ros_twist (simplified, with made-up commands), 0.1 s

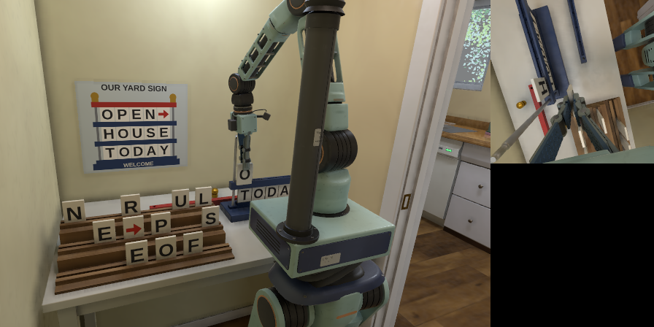R 405 49 236, 0 -10 -99, -100 -1 0, 7. Base. Camera -571 482 572, 87 -39 -30, -39 -92 6

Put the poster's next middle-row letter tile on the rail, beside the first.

twist: {linear: {x: 0.087, y: -0.244, z: -0.012}, angular: {x: 0.00, y: 0.00, z: 0.00}}
gripper: {position: 0.000}
cmd_vel: {linear: {x: 0.000, y: 0.000}, angular: {z: 0.00}}
